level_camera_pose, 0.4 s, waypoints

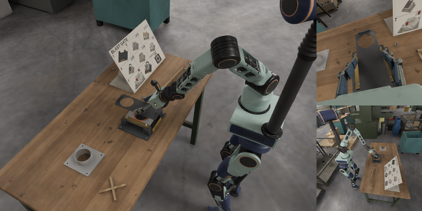R -99 1021 988, -64 69 33, 47 1 88, 90. Base. Camera 1140, -1 72 69, 100 1 0
R475755497436569533547501588090 B500500500

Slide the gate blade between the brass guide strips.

R474756495435569533547501588081
